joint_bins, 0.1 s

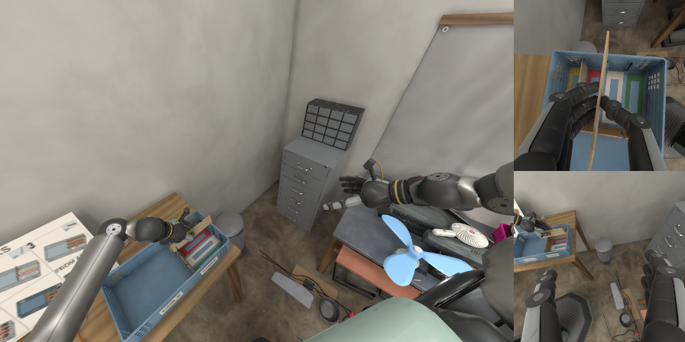R joints -4 146 -63 139 41 12 -173, 401 -395 406, 68 38 -62, 43 -90 -8, 126, tips 0 -75 145, 23 74 147, 0 74 147, -23 74 147. L joints 29 25 -28 90 -71 -44 134, 601 108 142, 36 -35 -86, -83 -54 -13, 0, tips 0 8 144, 23 -7 147, 0 -7 146, -23 -7 147. Torso joints 879. Base. Camera 134 -29 816, 72 -25 -64, -33 -94 0

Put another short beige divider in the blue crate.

128 128 128 128 128 128 128 255 128 128 128 128 128 128 128 128 128 128 128 128 127 129 128 128 129 128 127 0 128 128 128 128 128 128 128 128 128 128 128 128 128 128 128 128
